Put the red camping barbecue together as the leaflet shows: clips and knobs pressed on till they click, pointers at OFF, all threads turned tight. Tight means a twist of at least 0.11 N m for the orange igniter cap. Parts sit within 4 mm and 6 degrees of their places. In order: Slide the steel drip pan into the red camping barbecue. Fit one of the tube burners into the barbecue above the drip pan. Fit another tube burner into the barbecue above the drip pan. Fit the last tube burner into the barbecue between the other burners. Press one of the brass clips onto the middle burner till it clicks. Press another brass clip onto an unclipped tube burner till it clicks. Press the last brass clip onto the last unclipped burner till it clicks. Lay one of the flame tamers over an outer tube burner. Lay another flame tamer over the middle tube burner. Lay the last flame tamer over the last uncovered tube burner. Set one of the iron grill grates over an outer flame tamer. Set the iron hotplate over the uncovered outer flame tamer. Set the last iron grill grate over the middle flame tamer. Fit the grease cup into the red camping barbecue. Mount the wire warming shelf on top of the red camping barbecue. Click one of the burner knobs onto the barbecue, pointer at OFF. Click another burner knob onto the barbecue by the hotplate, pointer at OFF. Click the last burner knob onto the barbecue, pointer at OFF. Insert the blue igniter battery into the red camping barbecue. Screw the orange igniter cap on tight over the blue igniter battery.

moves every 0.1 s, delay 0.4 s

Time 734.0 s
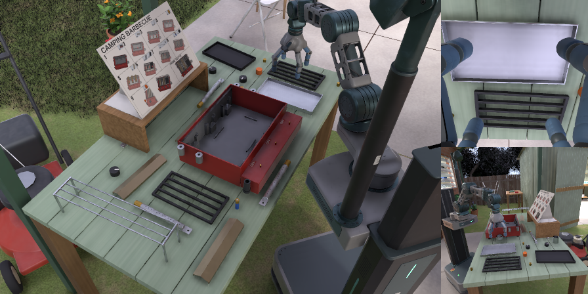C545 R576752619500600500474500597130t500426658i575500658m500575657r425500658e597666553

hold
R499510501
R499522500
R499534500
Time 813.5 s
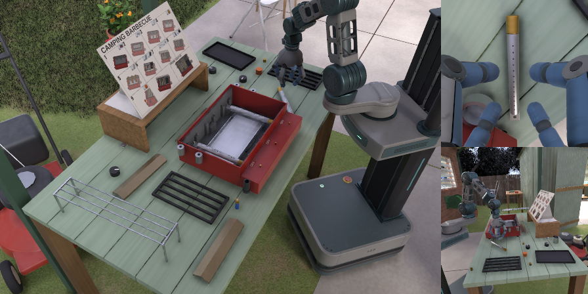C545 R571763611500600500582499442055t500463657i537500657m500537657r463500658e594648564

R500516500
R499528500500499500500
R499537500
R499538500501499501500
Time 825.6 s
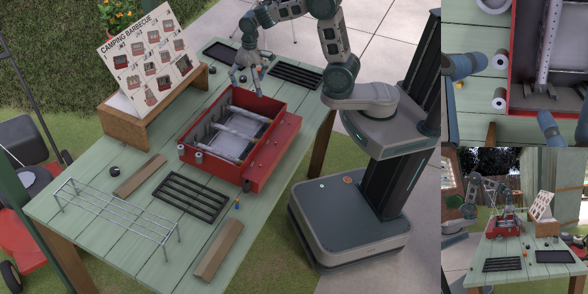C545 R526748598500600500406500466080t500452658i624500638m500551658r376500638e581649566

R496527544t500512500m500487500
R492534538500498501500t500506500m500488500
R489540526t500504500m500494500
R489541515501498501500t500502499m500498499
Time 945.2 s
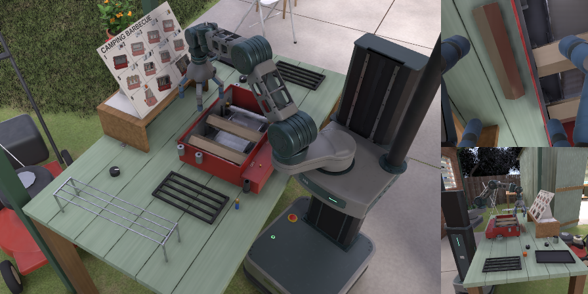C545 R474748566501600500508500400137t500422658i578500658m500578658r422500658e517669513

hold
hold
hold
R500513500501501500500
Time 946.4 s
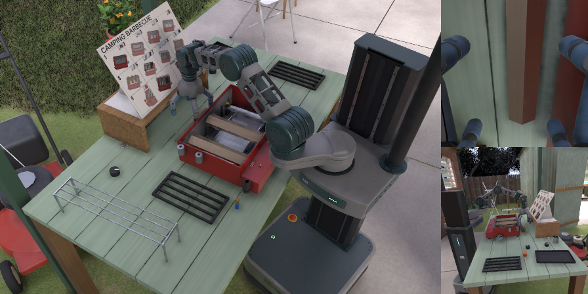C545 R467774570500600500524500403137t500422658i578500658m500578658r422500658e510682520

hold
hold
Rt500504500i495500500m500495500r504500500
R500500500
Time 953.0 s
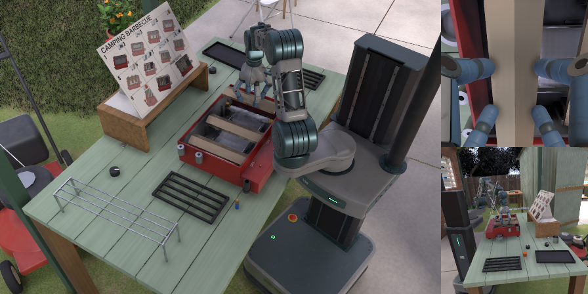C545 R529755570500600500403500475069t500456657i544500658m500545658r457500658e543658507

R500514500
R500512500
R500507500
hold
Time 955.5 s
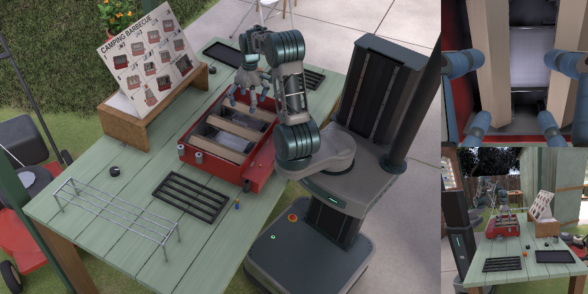C545 R521749557500600500403500476104t500438658i561500658m500561658r439500658e543652494

R468500457
R469502457
R470502456
R471503455500499500500
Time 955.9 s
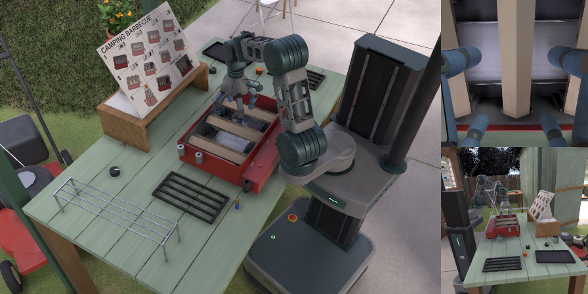C545 R507746539500600500403500476107t500437658i563500657m500563658r437500658e542650482

R471504455
R471506455
R472506455e493507483
R473507455
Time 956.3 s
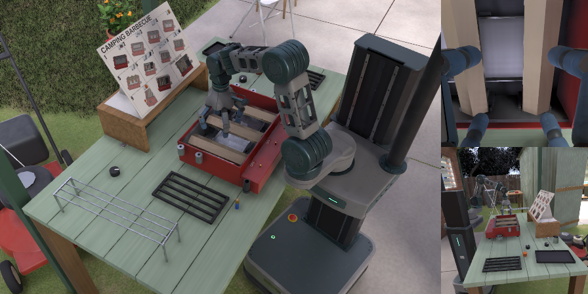C545 R493747518500600500403500475107t500437658i563500657m500563658r437500658e540649473

R474508454
R473511455
R474514456
R478518461
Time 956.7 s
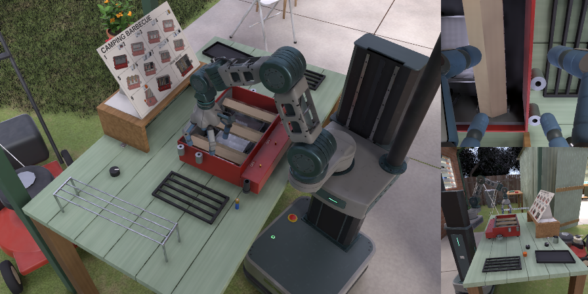C545 R483749500500600500403500475107t500437658i563500657m500563658r437500658e537652466

R483522468
R490523482
R496520494
R500512500
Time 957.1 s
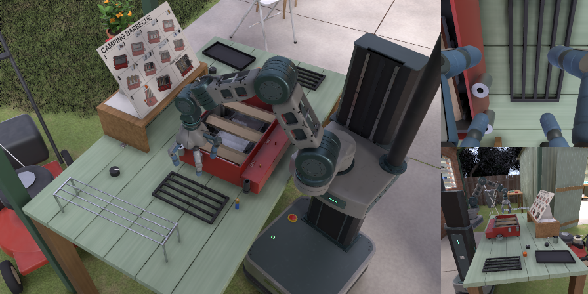C545 R472754481500600500403501475107t500437658i563500657m500563658r437500658e531655460

hold
hold
hold
R500511500
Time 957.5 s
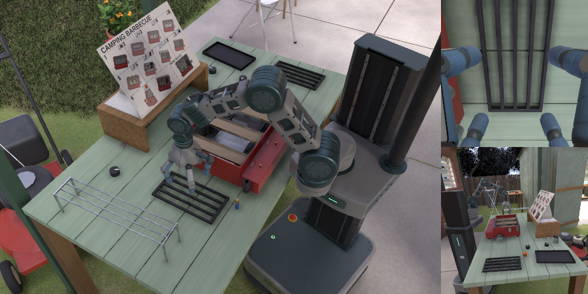C545 R469763474500600500403500475107t500437658i563500657m500563658r437500658e527658459

R500523499
R501533499
R501537499
R501536499
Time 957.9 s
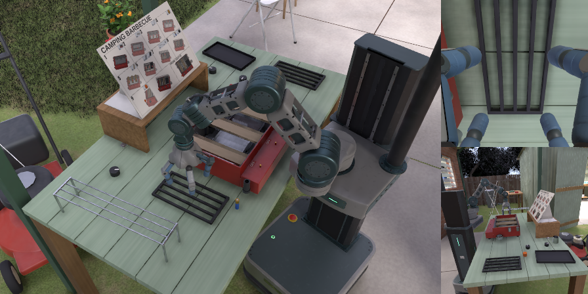C545 R469764474500600500403500475107t500437658i563500657m500563658r437500658e526659459

R500531499
R500525500500500500500
R500520500e492512502
R500511500e497510500
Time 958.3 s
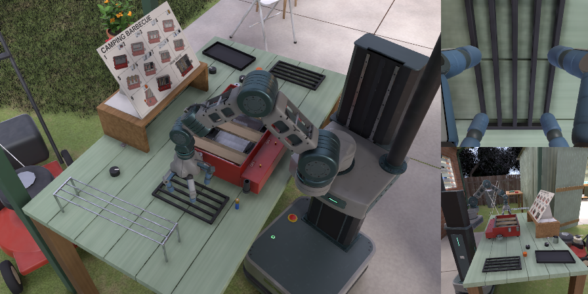C545 R469778474500600500403500475107t500437658i563500657m500563658r437500658e520665460

hold
R501501500
Rt500505500i495500500m500496500r505500500
hold
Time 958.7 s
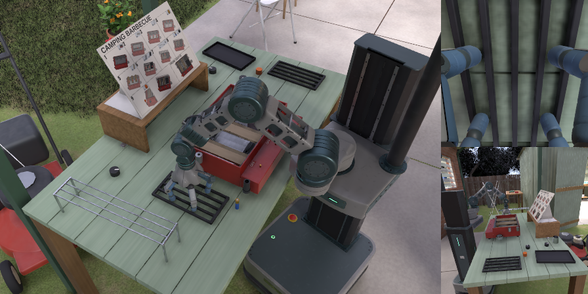C545 R469788474501600500403500475107t500437658i563500657m500563658r437500658e516670461

hold
Rt500499500i499500500m500495500r505500500
Rt500499500
Rm500495500r500500499
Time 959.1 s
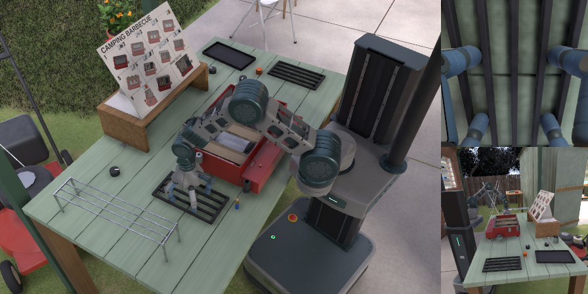C545 R469788474500600500403500475103t500440658i561500657m500562658r439500658e517671461

Rt500508499i488500499m500489499r511500499
Rt500517498i475500497m500476497r524500497
Rt500524496i465500493m500466493r535500493
Ri467500493
hold
Rt500520497
hold
R501499500
R501489500
R501476500
R499460500
R500448500
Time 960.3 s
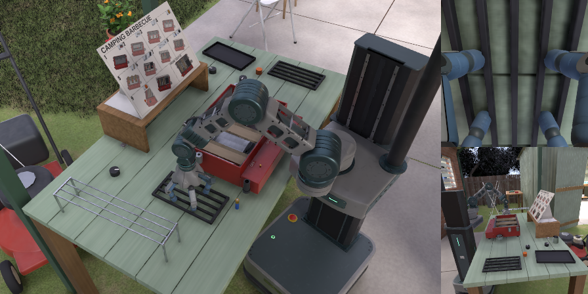C545 R469788474500600500403500475096t500443657i557500657m500558657r443500657e517670461

R500443500
R502444503
R506450510
R510455519
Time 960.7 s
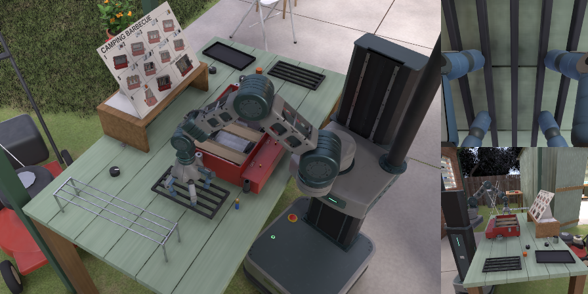C545 R469775474500600500403500475096t500443657i557500657m500558657r443500657e523663459

R517465529
R523475537
R527485541500500500500
R528491543
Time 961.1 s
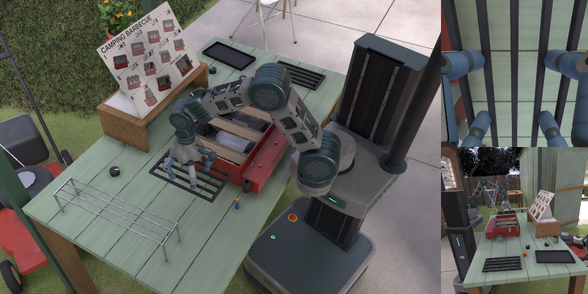C545 R472754478500600500403500475096t500443657i557500657m500558657r443500657e532654459

R528496543
R528498542
R528500540501501500500
R525502535
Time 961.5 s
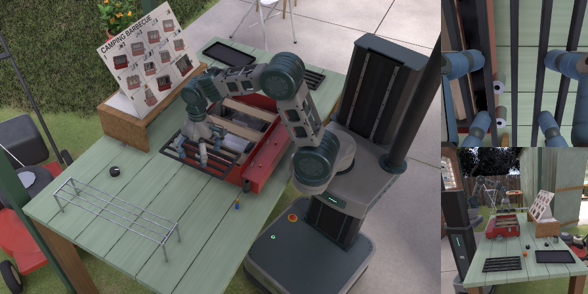C545 R482748495500600500403500474096t500443657i557500657m500558657r443500657e539650464

R516507522
R506511508500500500500e498505505
R501508500e497505502
Re499503500
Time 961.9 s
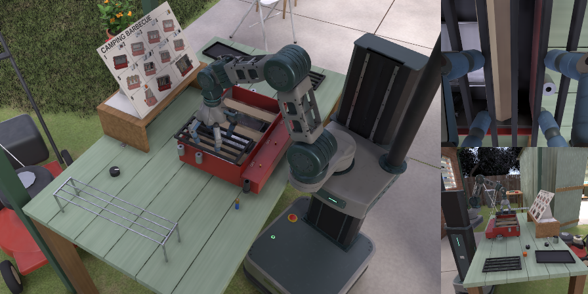C545 R493749512499600500403499475096t500443657i557500657m500558657r443500657e541649470

hold
hold
R500504499499500498500
R500510499498500496500i468501493m499468493r532501493
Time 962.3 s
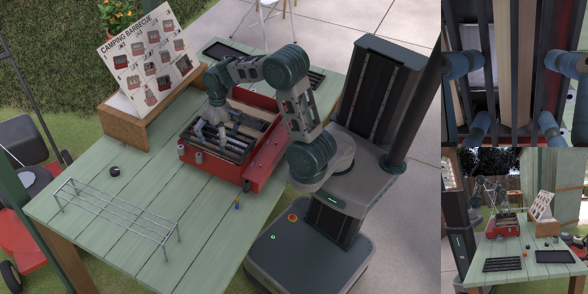C545 R495753514499600500403499475096t500443657i557500657m500557657r443500657e541650472

R499510500i468501493m499468493r532501493
R498506501i468501493m499468493r532501493
R499503501500500501500i468501493m499468493r532501493
R499502501501500502500i468501493m499468493r532501493
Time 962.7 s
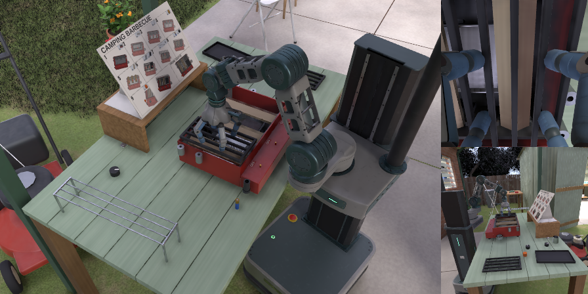C545 R495756514502600499403502475096t500443657i557500657m500557657r443500657e538651474

R500504500501500502500i468502493m499468493r532502493
R500504499501500502500i468502493m499468493r532502493
R500502499i468502493m499468493r532502493
R501499500i468502493m499468493r532502493
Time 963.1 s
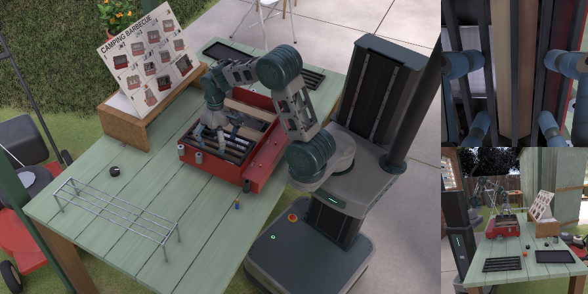C545 R494759514502600499403502475096t500442657i557500657m500557657r443500657e537653475

R501498500500500500500i468502493m499468493r532502493
Ri468502493m499468493r532502493
R501501500t500515498i476501496m499476496r525501496
Rt500505499i492500499m500492499r508500499
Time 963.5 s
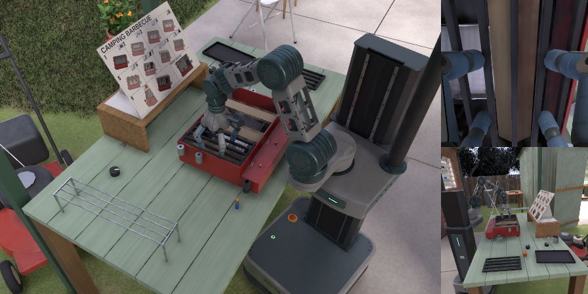C545 R494760514500600500403500475096t500443657i557500657m500557657r443500657e537653475

Rt500499500i501500500m500501500r499500500
Rt500497500i503500500m500503500r497500500
Rt500496500i504500500m500504500r496500500
hold
hold
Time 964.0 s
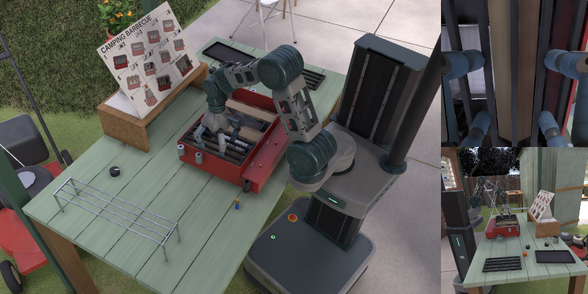C545 R494761514500600500403500475099t500441657i559500657m500559657r441500657e537653475

hold
R499498500
R499489500
R496479497500499500500t500496501i504500500m500504500r496500500
R483478489500494500500
R469482479500489500500i504500500
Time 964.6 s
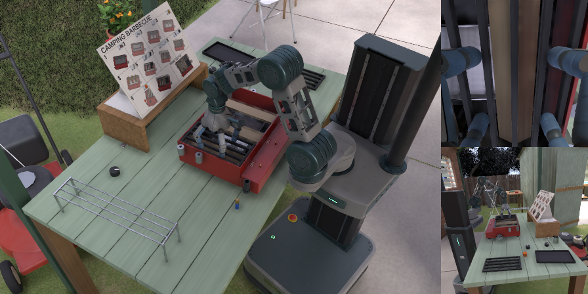C545 R494761514500600500403500475106t500438657i562500657m500562657r438500657e537653475

R459485473500485500500r498500500
R456486470500483500500
R456488470500484500500
R459490472500486500500
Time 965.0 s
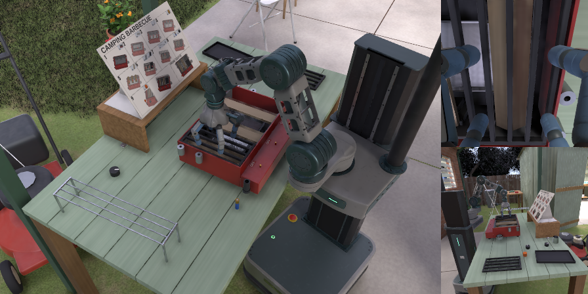C545 R489753511500600500405500470112t500434658i565500657m500565657r435500657e537651471

R468492478
R478494485500497501500
R489496493
R496498498
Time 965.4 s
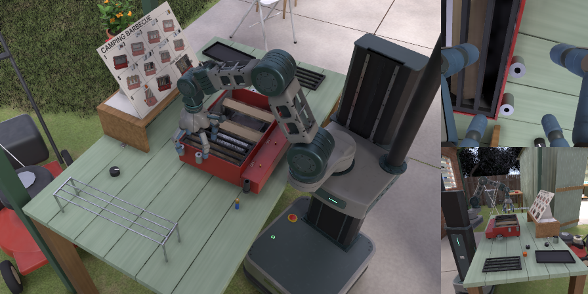C545 R471747498500600500414501449113t500433658i566500657m500566657r434500657e529654468

hold
hold
B498500499
B493500499
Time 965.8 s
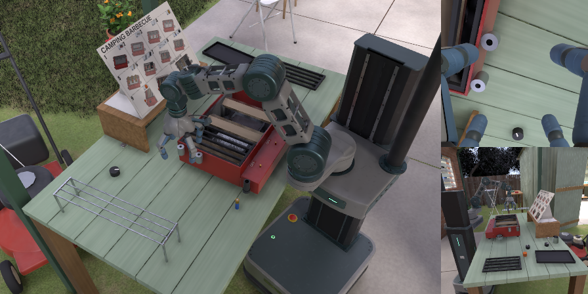C545 R463745492500600501417500444113t500433658i566500657m500566657r434500657e526655467

B485500499
B476500500
B469500500
B462500500
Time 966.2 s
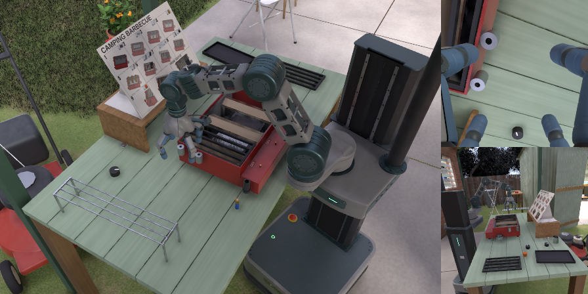C545 R464745493500600501417500445113t500433658i566500657m500566657r434500657e527655468

R500500500 B455500500
B449500499
B444500498
B440500497
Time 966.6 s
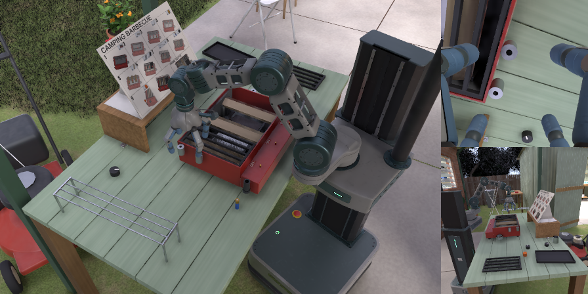C545 R474745503500600501416500445113t500433658i566500657m500566657r434500657e537655478

B436500497
B434500496
B432500496
B431500496
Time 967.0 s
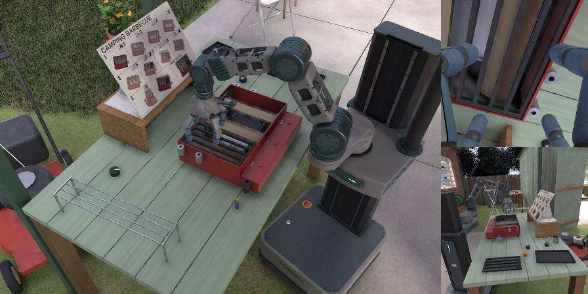C545 R489745519500600501416500445113t500433658i566500657m500566657r434500657e554655495

B431500496
B432500496
B434500496
B438500496
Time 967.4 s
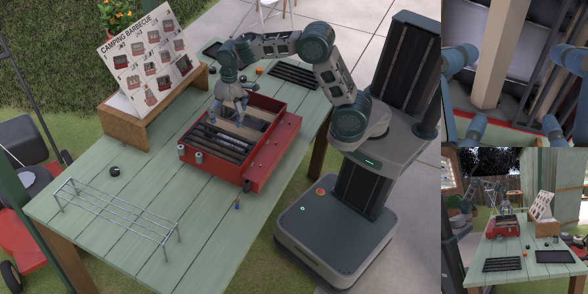C545 R510745541500600500416500446113t500433658i566500657m500566657r434500657e575655517

B442500496
B446500497
B451500497
B457500497
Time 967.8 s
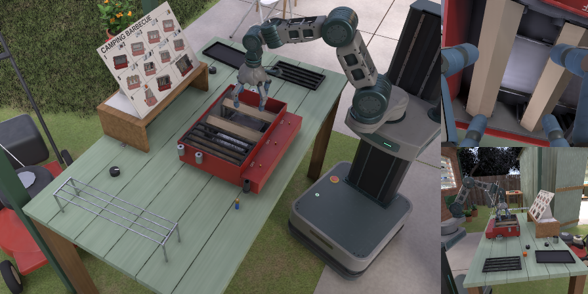C545 R532745563500600500415500447113t500433658i566500657m500566657r434500657e597655538

B465500498
B472500499
B479500499
B487500499
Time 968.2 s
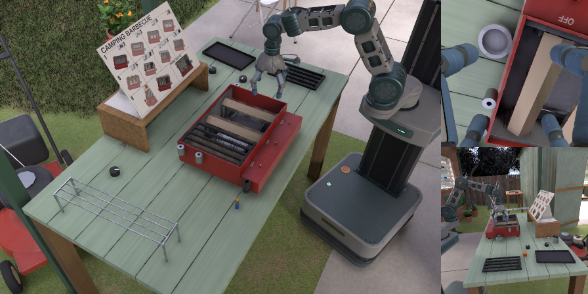C545 R551745582500600500415500448113t500433658i566500657m500566657r434500657e613655554

hold
hold
hold
hold
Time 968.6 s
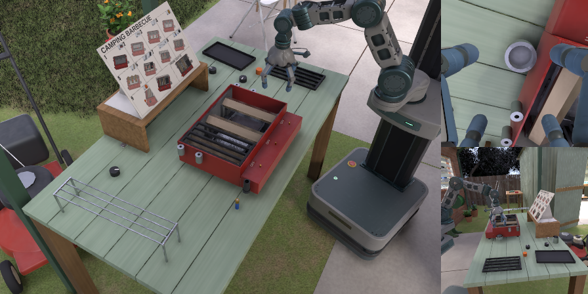C545 R558745589500600500414500448113t500433658i566500657m500566657r434500657e620655561

hold
hold
hold
B502500495
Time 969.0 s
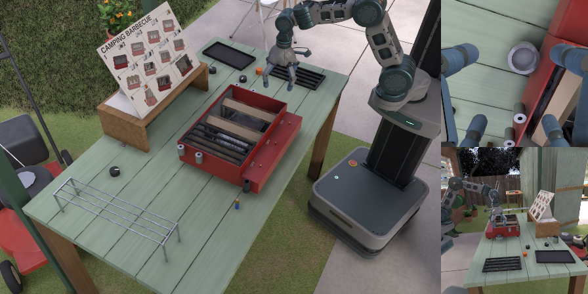C545 R558745589500600500414500448113t500433658i566500657m500566657r434500657e620655561

B507500486
B512500474
B516499464
R500500501 B521499456
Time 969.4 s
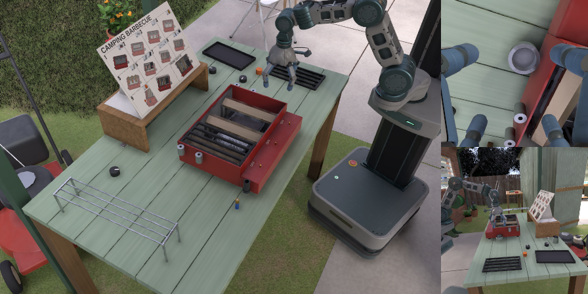C545 R558745589500600500414500448113t500433658i566500657m500566657r434500657e619655561

B525499449
B528498442
R500500501 B531498434
B533498430
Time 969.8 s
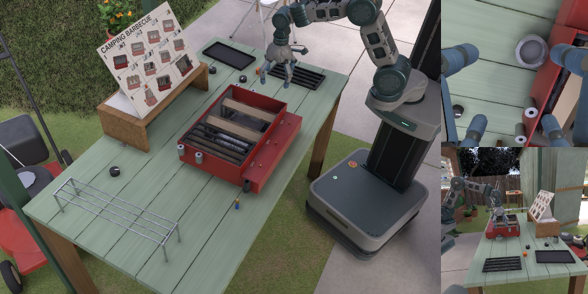C545 R555745597500600501410500456113t500433658i566500657m500566657r434500657e612655564

B535498427
B537497423
B538497422
B537497423
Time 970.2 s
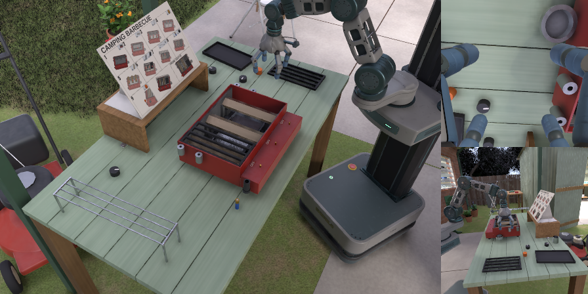C545 R550745616500600500404500474113t500433658i566500657m500566657r434500657e599655573

B537497425
B536497426
B534497430
B531498436
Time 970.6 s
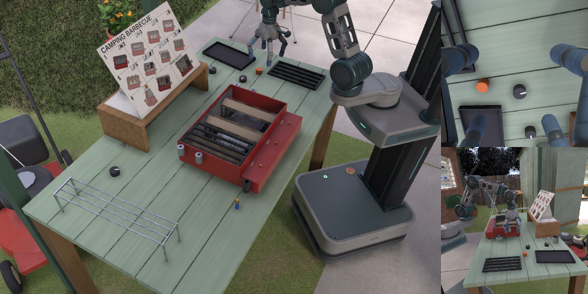C545 R548745643500600500400500500113t500433658i566500657m500566657r434500657e586655587

B528498443
B525498449
R500500500 B521498457
B517499467
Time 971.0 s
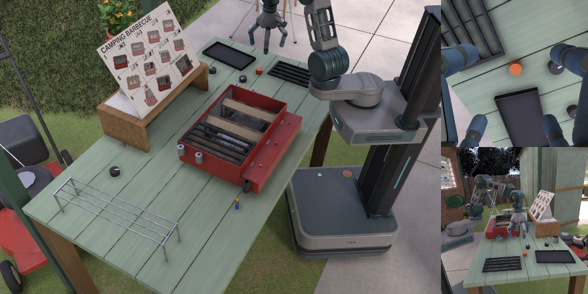C545 R553745663500600500402500520113t500433658i566500657m500566657r434500657e578655602

B512499476
R499500499 B507499484
B503499492
hold
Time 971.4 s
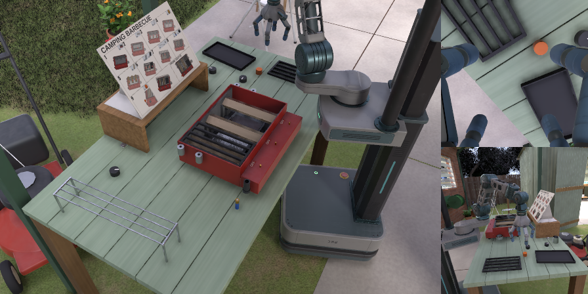C545 R558745678500600500406500535113t500433658i566500657m500566657r434500657e574655613

hold
hold
R491502505500498500500 B500500500
R480504511500495500500
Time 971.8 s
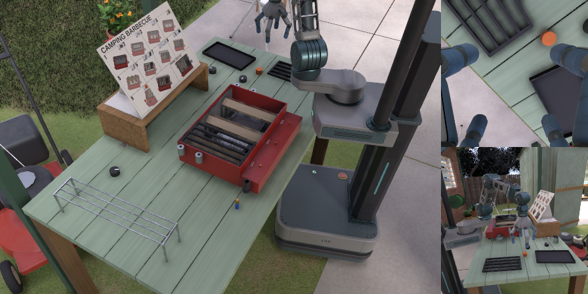C545 R559745681500600500408500538113t500433658i566500657m500566657r434500657e573655615

R468507517500492500500
R461509519500490500500
R457510520500488500500
R455510519500487500500
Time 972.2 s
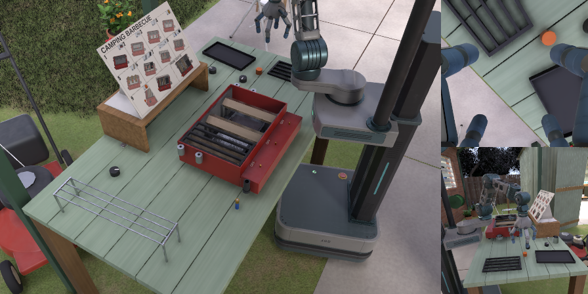C545 R557746682500600500407500536113t500433658i566500657m500566657r434500657e571657617

R455511519501486501500
R455511518501486501500
R455511518500486501500
R455511519500487501500
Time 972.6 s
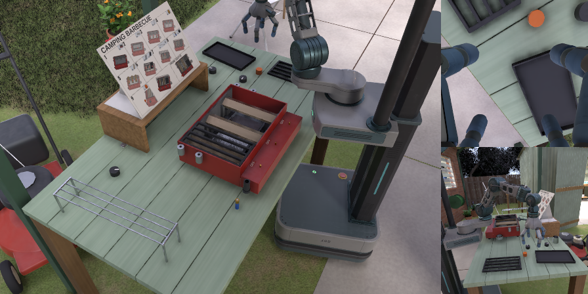C545 R540750690501600500402501521113t500433658i566500657m500566657r434500657e563665627

R458511519501489501500
R464510517501491501500
R479513510500494501500
R493515505
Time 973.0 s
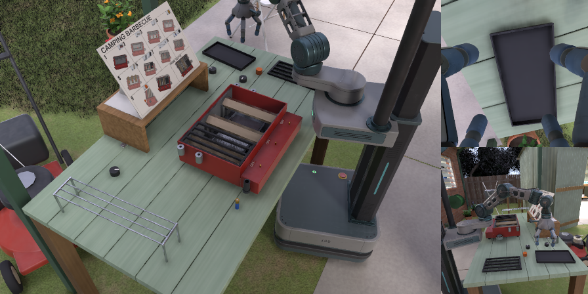C545 R520754697501600499400501501113t500433658i566500657m500566657r434500657e554677638

R499509501
R500503500
hold
hold
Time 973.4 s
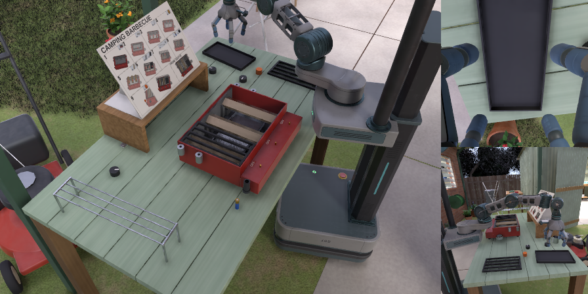C545 R508760702501600499401501490113t500433658i566500657m500566657r434500657e550690645

R500511500
R500524499
R501535499
R501539499e497516498
